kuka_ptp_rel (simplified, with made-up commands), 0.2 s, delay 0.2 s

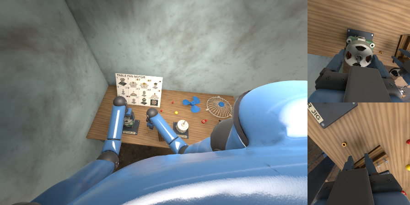R joints -15 -2 92 0 -90 -31, 407 -130 881, 0 0 -100, 71 -70 0, 36. L joints -23 17 84 0 -100 -5, 504 40 970, 0 0 -100, -46 -89 0, 84. Torso joints 845. Base. Camera 95 -24 1757, 50 -19 -84, -35 -94 0

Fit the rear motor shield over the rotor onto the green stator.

L: GRIP(94.0)
